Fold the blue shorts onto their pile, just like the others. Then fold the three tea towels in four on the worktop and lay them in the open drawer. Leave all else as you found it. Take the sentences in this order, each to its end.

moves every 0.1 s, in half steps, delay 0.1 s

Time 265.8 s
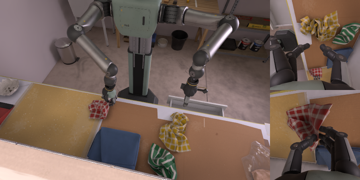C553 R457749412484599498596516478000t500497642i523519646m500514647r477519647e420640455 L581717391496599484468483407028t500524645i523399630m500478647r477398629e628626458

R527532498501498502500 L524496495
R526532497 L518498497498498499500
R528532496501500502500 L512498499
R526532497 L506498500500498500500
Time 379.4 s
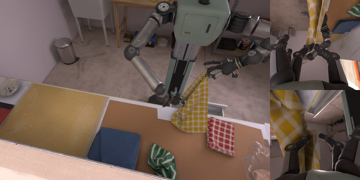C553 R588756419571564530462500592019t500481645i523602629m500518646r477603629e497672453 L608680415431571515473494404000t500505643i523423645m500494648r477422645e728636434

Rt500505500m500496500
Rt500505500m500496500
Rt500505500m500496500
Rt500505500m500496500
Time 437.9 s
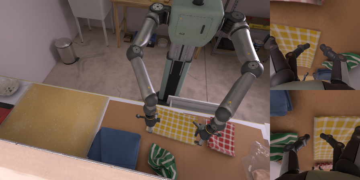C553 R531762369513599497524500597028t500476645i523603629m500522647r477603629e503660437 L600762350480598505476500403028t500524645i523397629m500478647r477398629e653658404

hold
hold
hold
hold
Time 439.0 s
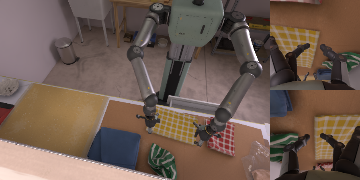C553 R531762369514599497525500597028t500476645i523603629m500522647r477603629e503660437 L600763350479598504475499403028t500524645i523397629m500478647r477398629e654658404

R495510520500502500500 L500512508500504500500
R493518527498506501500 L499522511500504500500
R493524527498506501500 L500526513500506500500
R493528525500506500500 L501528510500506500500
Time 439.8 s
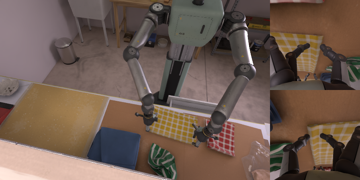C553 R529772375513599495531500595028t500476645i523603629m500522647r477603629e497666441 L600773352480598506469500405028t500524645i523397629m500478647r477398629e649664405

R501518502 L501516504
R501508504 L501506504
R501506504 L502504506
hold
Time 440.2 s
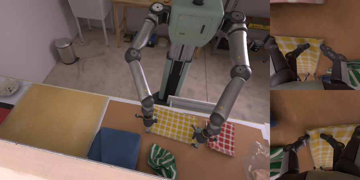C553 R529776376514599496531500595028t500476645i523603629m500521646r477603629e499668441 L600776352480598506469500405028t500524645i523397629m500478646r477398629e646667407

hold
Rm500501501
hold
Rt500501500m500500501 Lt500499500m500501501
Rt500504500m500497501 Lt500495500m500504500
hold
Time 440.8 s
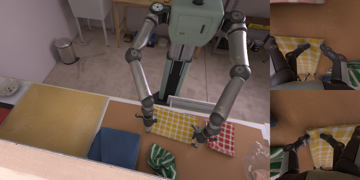C553 R529776376514599496531500595027t500476645i523603629m500521646r477603629e500668441 L600776352480598506469500405027t500523645i523397629m500479646r477398629e645667407

Rt500504500m500496501
Rt500504500m500502500 Lt500495500m500504500
Rt500504500 Lt500495500
Rt500505500 Lm500504501
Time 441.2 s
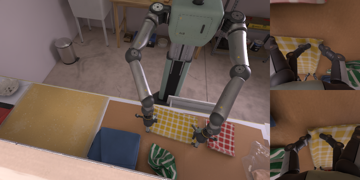C553 R529776376514599496531500595023t500481645i523603629m500521646r477603629e500668441 L600776352480598506469500405020t500519645i523397629m500481646r477398629e645667407

Lt500495500m500499501
Rt500505500m500502501 Lt500495500
Rt500505500 Lt500495500m500499500
Rt500505500 Lt500495500
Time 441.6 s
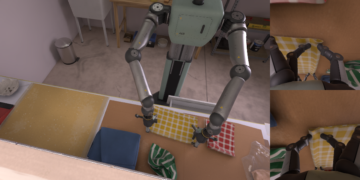C553 R529776375513599495531500595022t500483645i523603629m500523646r477603629e499668441 L600776352480598506469500405016t500514645i523397629m500481646r477398629e645667407

Rt500506500 Lt500494500
Rt500506500
Rt500507499 Lt500494499
Rt500507499 Lt500493499
Rt500507499
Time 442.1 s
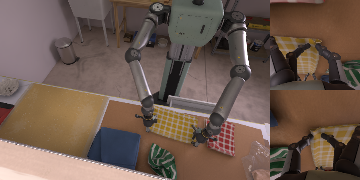C553 R529776375513599495531501595020t500487646i523603629m500525646r477603629e499668441 L600776352480598506469499405012t500509646i523397629m500479646r477398629e646667406

Rt500506497i500499501m500493498r500499501 Lt500494499
Rt500515493i500496503m500479493r500495504 Lt500491496i500502502m500513496r500502502
Rt500522488i500494505m500467486r500494505 Lt500482490i500506505m500527489r500506505
Rt500521488i500494505m500469485r500494505 Lt500476485m500536481
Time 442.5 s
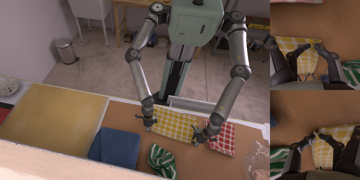C553 R529776375513599495531500595002t500495643i523600631m500515644r477600631e499668441 L600776352480598506469499405005t500505645i523398630m500483645r477398630e646667406

Rt500518490i500494505r500494505 Li500506505m500530484r500506505
Ri500494505r500494505 Li500506505r500506505
Ri500493505m500473487r500493505 Li500506505m500529485r500506505
Ri500493505r500493504 Li500507505r500507505
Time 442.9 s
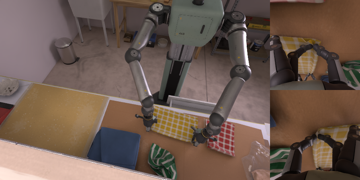C553 R529776375513599496531500595000t500497642i523592638m500515643r477592638e499668441 L600776352480598506469499405000t500503644i523406637m500486644r477406637e646667406

Ri500496503r500496503
Ri500497502r500495503
Ri500499500r500495503 Li500502501r500502501
Rr500498501 Li500502501r500502501
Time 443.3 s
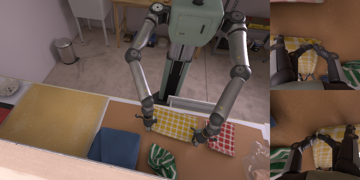C553 R529776375513599496531500595000t500497642i523587641m500514643r477585642e499668441 L600776352480598506469499405000t500503644i523412640m500486644r477412640e646667406

Ri500499501r500498501 Li500503501r500502501
Ri500495503r500498501 Li500503502r500503502
Ri500496502 Li500504502r500504502
Ri500501499r500498501 Li500505502
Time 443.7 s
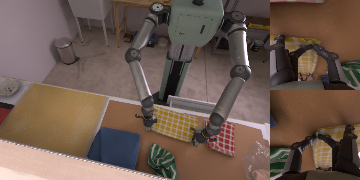C553 R529776375514599496531500595000t500497642i523585643m500514644r477583643e499668441 L600776352480598506469499405000t500503644i523415642m500486644r477415642e646667406

Rt500518489 Li500503501r500501501
Rm500472486r500498501 Li500504502r500502501
Li500505503r500501500
Lr500498499
Li500504502r500500499
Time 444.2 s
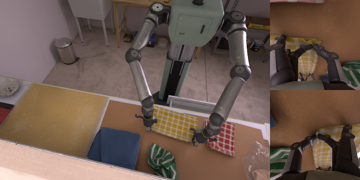C553 R529776375514599496531500595000t500497642i523585643m500514644r477582644e500668441 L600776352480598506469500405000t500503644i523417643m500486644r477418644e645667407

Rr500499500 Li500503501r500501500
Lr500500499
Rr500499500 Lt500480488r500501500
R501500502r500498501 L503500503t500489493i500497498m500521491r500495498
Rr500497501 L503498503t500506499i500488493m500505499r500487492
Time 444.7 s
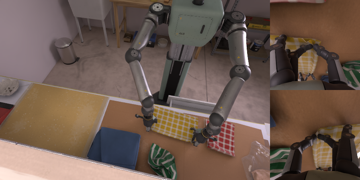C553 R529776375514599496531500595000t500497642i523585643m500514644r477580644e500668441 L600776352480598506469500405000t500503644i523418643m500486644r477417643e645667407

R501498504r500498501 L502494501t500518501i500486491m500493502r500485490
R501496504 L500488500t500520501i500487491m500490503
R501494502 L500486500t500517501i500489491m500488503r500490492
R501492502t500514493i500503498m500480491r500499500 L501486502t500508500m500495501
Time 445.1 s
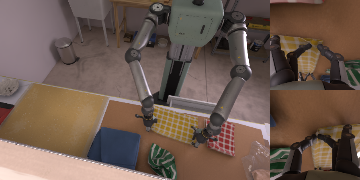C553 R529776375513599496531500595000t500497642i523585643m500514644r477578645e499668441 L600775352480598506469500405020t500518645i523404634m500481646r477403634e646666406

R501492504t500508497m500488497r500497501 L501488502t500503500
R499494504t500507497m500490497r500499500 L500488500r500499499
R499494502 L500488500
R501494502t500508496m500489496 L501488502
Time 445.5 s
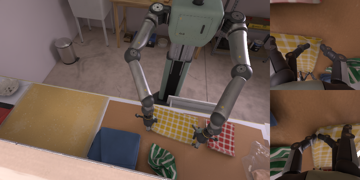C553 R529775375513599496531500595000t500497643i523584643m500514644r477576646e499668441 L600773351480598506469500405028t500524645i523398629m500478647r477398629e646665406

R501494504i500504497r500501500 L501490502
L502492501
hold
hold
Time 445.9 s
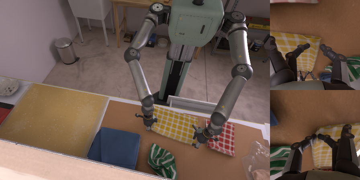C553 R529774376513599496531500595000t500497643i523584643m500514644r477577645e498667441 L600771350480598506469500405028t500524645i523398629m500478647r477398629e646664406

L502498506
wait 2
L502500501502500499500
L502502499506500498500
R501498502 L501510502508500498500e430526518
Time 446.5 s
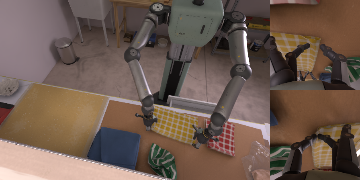C553 R529774376513599496531500595000t500497643i523583643m500514644r477577646e498667441 L600772350480598508469501405028t500524645i523398629m500478647r477398629e645664406

L500510500506500498500e426536526
L499508498504500499500e438542529
L499508504504500499500e455538526
L500510506e477530519
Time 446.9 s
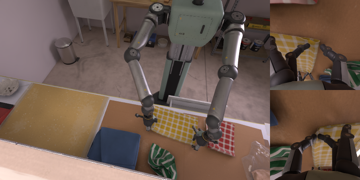C553 R529774375513599496531500595000t500497643i523583643m500514644r477577646e498667441 L599775349482597513469507405028t500524645i523398629m500478647r477398629e629673412

L502510508
L505506509
Lt500500501
hold
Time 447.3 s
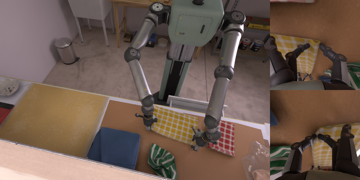C553 R529774376513599496531500595000t500497643i523583643m500514644r477577646e498667441 L599776349482597513469506405027t500522644i523398629m500478647r477398629e628674413

hold
Lt500501501
Lt500498501m500503500
Lt500496500m500505500
Lm500505500
Lt500495500m500505500
Lm500505500
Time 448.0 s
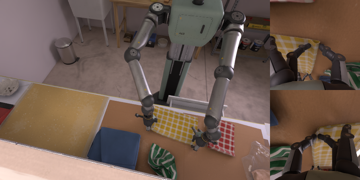C553 R529774375513599496531500595000t500497643i523583643m500514644r477577646e498667441 L599776348481597512469506405021t500520645i523398629m500482647r477398629e628674413

Lt500496500m500505500
Lt500495500m500505500
Lm500505500
Lt500495500m500506500
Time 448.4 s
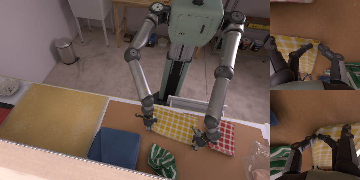C553 R529774375513599496531500595000t500497643i523583643m500514644r477577646e498667441 L599776348481597512469506405011t500516645i523398629m500487647r477398629e628674413

Lt500495500m500506500
Lt500495500m500506499
Lt500495500m500507499
Lt500494500m500507499
Lt500499499m500505499
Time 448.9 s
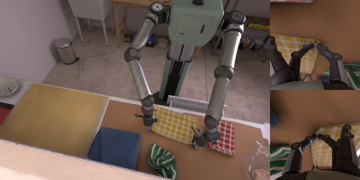C553 R529774375513599496531500595000t500497643i523583643m500514644r477577646e498667441 L599776348481597512469506405004t500513646i523398629m500491648r477398629e628674413

Lt500489495i500501501m500517492r500502502
Lt500480490i500503503m500529483r500505504
Lt500473486i500506505m500537475r500506505
Li500506505r500506505
Li500506505r500506505
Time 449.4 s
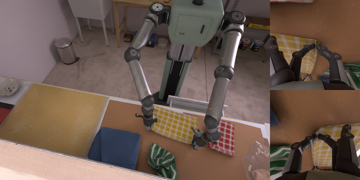C553 R529774375513599496531500595000t500497643i523583643m500514644r477577646e498667441 L599776348482597513469506405000t500511645i523400631m500494647r477402633e628674413

Lt500476487i500506505r500506505
Li500507505r500507505
Li500507504
Li500507504
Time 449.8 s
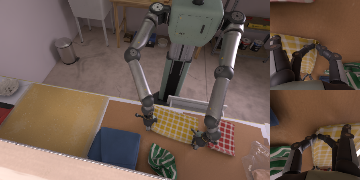C553 R529774375513599496531500595000t500497643i523583643m500514644r477577646e498667441 L599776349482597513469507405000t500511645i523408637m500494647r477408638e628674413

Li500507504r500502501
Li500507504r500502501
Li500507504r500503501
Li500506503r500504502
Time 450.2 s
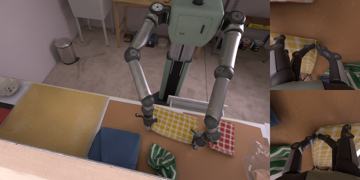C553 R529774375513599496531500595000t500497643i523583643m500514644r477577646e498667441 L599776349482597513469507405000t500511645i523416642m500494647r477412641e628674413

Lr500504502
Lr500505503
hold
hold
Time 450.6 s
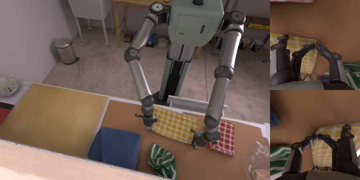C553 R529774375513599496531500595000t500497643i523583643m500514644r477577646e498667441 L599776349482597513469507405000t500511645i523422645m500494647r477417643e628674413

hold
hold
hold
hold
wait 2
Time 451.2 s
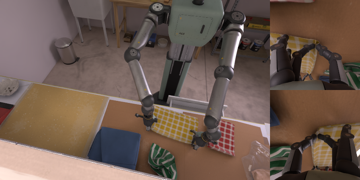C553 R529774375513599496531500595000t500497643i523583643m500514644r477577646e498667441 L599776349482597513469507405000t500511645i523422645m500494647r477420645e628674413

hold
hold
hold
hold
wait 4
